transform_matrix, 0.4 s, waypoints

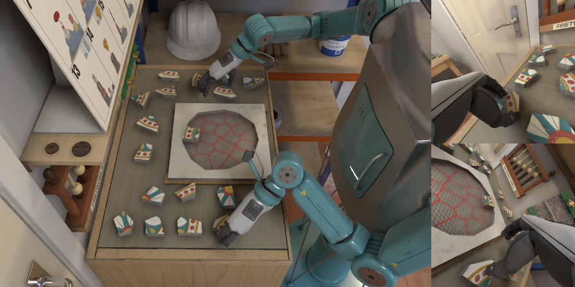R 448 -327 77, 12 -19 -97, 90 44 3, 73, tips 15 3 124, 21 91 126, 4 91 126. L 434 118 30, 29 -18 -94, -52 -85 0, 39, tips 15 -18 125, 21 -73 125, 4 -72 125. Base. Camera 486 497 842, -3 -62 -79, -100 3 1
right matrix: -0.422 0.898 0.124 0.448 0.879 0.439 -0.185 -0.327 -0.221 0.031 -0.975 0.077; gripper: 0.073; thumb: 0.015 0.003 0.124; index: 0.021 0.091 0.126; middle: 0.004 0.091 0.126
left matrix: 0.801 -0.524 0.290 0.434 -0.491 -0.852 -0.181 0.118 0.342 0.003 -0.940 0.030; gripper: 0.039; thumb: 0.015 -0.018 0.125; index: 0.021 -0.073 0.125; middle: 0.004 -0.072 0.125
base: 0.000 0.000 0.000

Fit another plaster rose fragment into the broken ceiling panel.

right matrix: -0.224 0.975 0.001 0.428 0.975 0.224 -0.004 -0.364 -0.004 0.000 -1.000 0.060
left matrix: 0.753 -0.593 0.286 0.437 -0.563 -0.805 -0.187 0.114 0.341 -0.020 -0.940 0.062; gripper: 0.025; thumb: 0.016 -0.026 0.124; index: 0.021 -0.067 0.124; middle: 0.004 -0.069 0.125
